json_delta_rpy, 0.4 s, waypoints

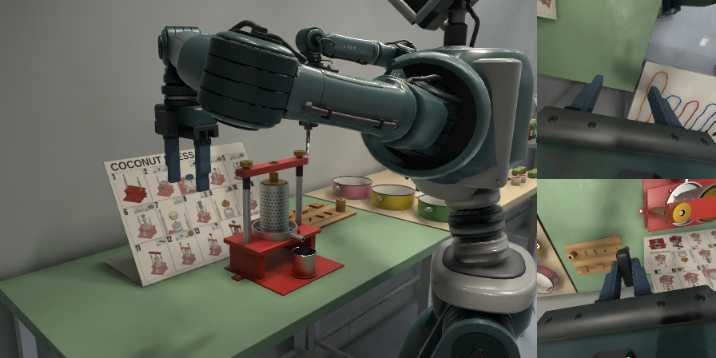R 399 -270 336, 0 0 -100, 27 96 0, 17. L 400 300 302, 0 0 -100, -94 35 0, 70. Base. Camera -38 929 485, 41 -88 -24, -91 -42 0

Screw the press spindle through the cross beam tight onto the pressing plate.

{"right": {"position": {"x": 7.0, "y": 102.1, "z": 53.4}, "rotation": {"roll": -0.1, "pitch": -0.2, "yaw": 32.8}, "grip": 0.08}, "left": {"position": {"x": -0.4, "y": 0.4, "z": 0.0}, "rotation": {"roll": -0.1, "pitch": 0.0, "yaw": 0.0}}, "base": {"forward": -0.1, "left": 0.1, "turn_left": 0.0}}
